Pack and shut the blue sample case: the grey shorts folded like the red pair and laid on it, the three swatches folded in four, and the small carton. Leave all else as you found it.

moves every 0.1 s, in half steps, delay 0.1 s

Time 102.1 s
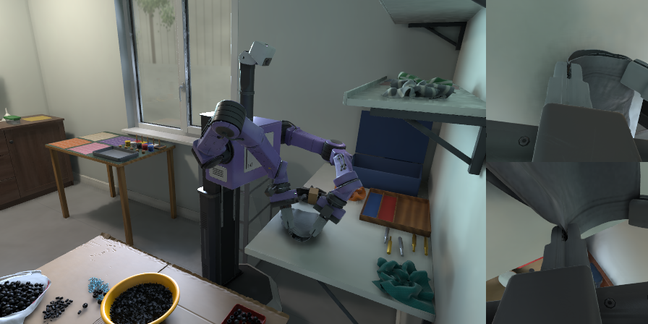C519 R547647482521587455585461465004e491543463 L566647471453588494426465557003e604595558

R508456500477496508500e523468537 L512454499483502515500
R513436501470496510500e528454557 L518436497477504521500
R515434502468496511500e528452563 L518432499475504523500
R515432502468498511500e524456564 L518434499475504523500
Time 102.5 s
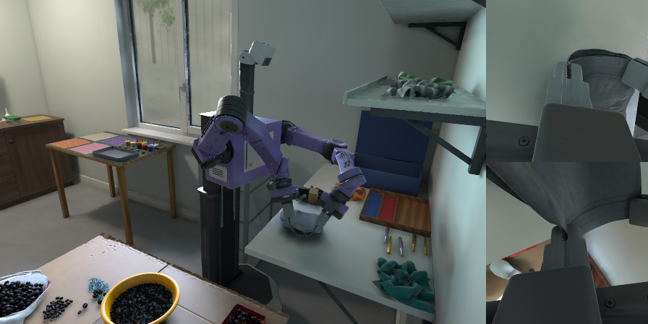C519 R549641482519583447587461470004e494539468 L567641471447584487429464560003e607595562

R512434499468498511500 L515434496475504523500
R512434497470498512500 L513434494474502520500
R511430495471498514500 L511430495474500518500e518508526
R509430495471500516500 L509428495474500518500e513514525
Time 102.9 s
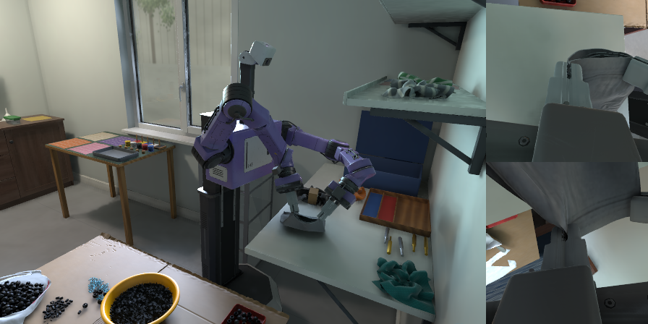C519 R551629482515572432590462479004e497531479 L570629471436573477435465567003e611597567

R509428495471500516500 L509428495474500518500
R509430495473500516500 L509430495474500518500
R511430493473500516500e501480548 L509430495473500516500
R511424495475500515500e495482543 L509424495475500515500
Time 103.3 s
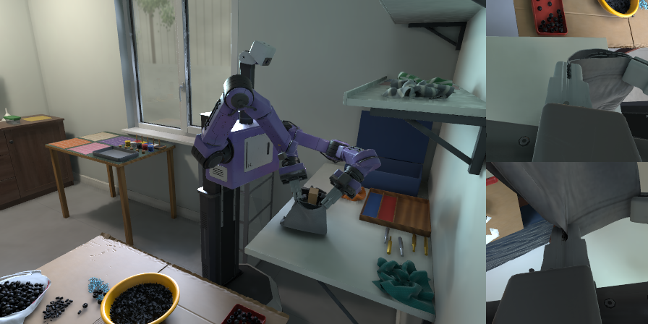C519 R553616481509561421593467485004e498526489 L572616470429562465438470573003e613598571

R512420497477500515500e490482538 L512420497477500513500
R513416501478500512500e486480539 L512416499478500512500
R513418501480500512500e488486524 L511418501480502512500
R509426502486500508500e487494506 L509428504486502510500
